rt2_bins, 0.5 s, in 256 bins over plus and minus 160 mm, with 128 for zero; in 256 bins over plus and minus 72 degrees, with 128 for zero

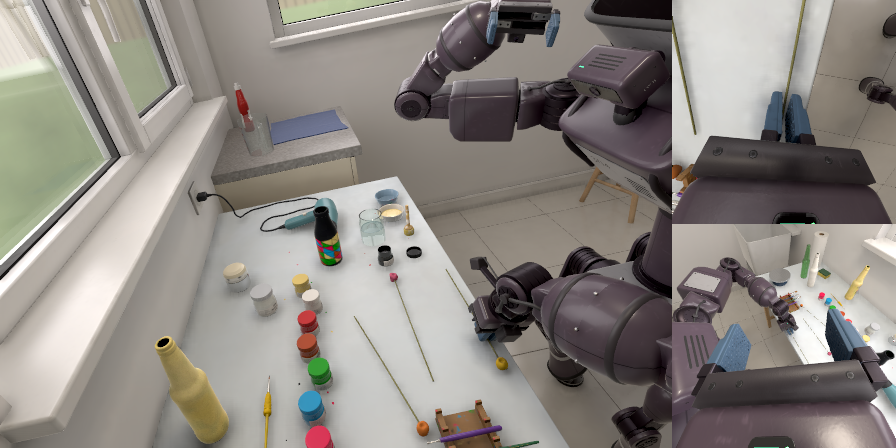R 467 -70 510, 44 85 -28, 90 -40 18, 94. L 636 177 21, 18 -38 -91, -98 2 -20, 9. Camera 895 696 648, -1 -85 -52, -98 12 -17

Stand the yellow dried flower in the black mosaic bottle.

0 128 128 128 128 128 128 0 128 127 142 128 128 128 255
